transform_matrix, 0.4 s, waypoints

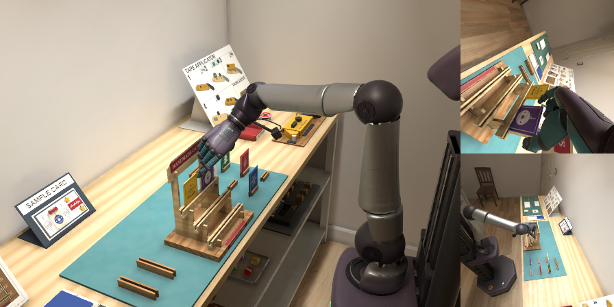R 524 -99 190, 54 -10 -83, 18 98 0, 52, tips 15 1 124, 15 93 125, 6 43 74, -10 40 66, -21 39 59. Base. Camera 160 902 796, 25 -84 -47, -96 -27 -2
matrix: -0.821 0.181 0.541 0.524 0.150 0.983 -0.101 -0.099 -0.551 -0.001 -0.835 0.190; gripper: 0.052; thumb: 0.015 0.001 0.124; index: 0.015 0.093 0.125; middle: 0.006 0.043 0.074; ring: -0.010 0.040 0.066; little: -0.021 0.039 0.059
base: 0.000 0.000 0.000

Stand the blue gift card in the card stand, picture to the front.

matrix: -0.825 0.180 0.535 0.478 0.152 0.984 -0.097 -0.138 -0.544 0.001 -0.839 0.197; gripper: 0.053; thumb: 0.015 0.000 0.124
